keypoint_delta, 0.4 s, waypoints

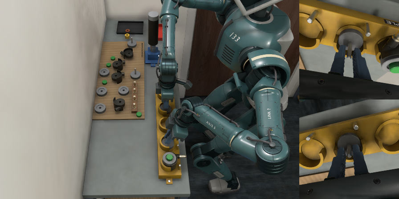R 71 974 823, 0 100 0, 2 0 -100, 15. L 73 975 647, -36 93 -1, 2 0 -100, 16. Base. Camera 1049, 0 75 66, 100 0 0

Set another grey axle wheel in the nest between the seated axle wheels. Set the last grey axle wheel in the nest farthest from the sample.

R497445519499500500499500500 L495448507505501500505501500 B500500500
